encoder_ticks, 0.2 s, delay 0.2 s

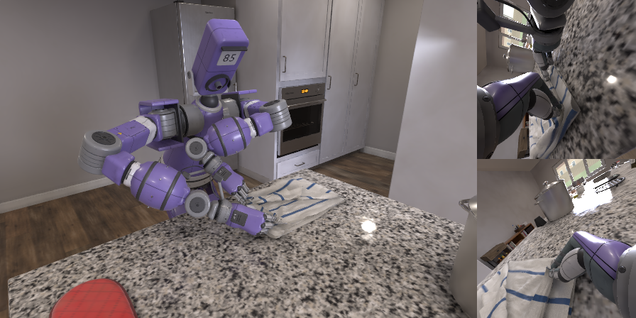R joints 123 59 -122 108 61 6 94, 535 -85 27, -5 89 -46, 100 5 0, 0, tips 16 35 125, 18 50 125, 6 45 63, -10 44 56. L joints 127 -14 -104 100 68 -114 96, 398 -83 28, 3 57 -82, -100 5 0, 0, tips 10 -43 124, 18 -53 126, 7 -45 63, -10 -43 56. Torso joints 394. Camera 1047 -598 476, -74 57 -34, 62 79 -2
3451,2717,662,3276,2737,2118,3117,0,16,35,125,18,50,125,6,45,63,-10,44,56,3497,1889,865,3189,2822,748,3135,0,10,-43,124,18,-53,126,7,-45,63,-10,-43,56,394

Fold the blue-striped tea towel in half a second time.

3455,2718,655,3276,2734,2121,3119,0,16,55,118,20,32,118,6,45,63,-10,43,56,3488,1889,871,3185,2813,740,3130,0,15,-50,122,18,-42,122,7,-45,63,-10,-43,56,394
